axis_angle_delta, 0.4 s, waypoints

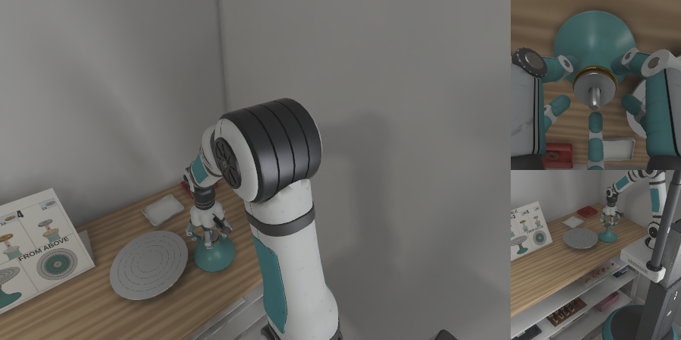R 491 -32 120, 0 0 -100, 75 66 0, 64, tips 0 -42 147, 38 -13 146, 24 32 146, -23 32 146, -38 -12 146. Base. Camera 11 136 799, 62 -46 -64, -59 -81 0

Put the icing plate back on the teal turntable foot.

position: 0.0 -0.1 4.6; gripper: 10.0; thumb: 0.0 -1.8 0.0; index: 1.9 -0.6 0.1; middle: 1.1 1.6 0.0; ring: -1.1 1.6 0.0; little: -1.9 -0.6 0.1
base: 0.0 0.0 0.0
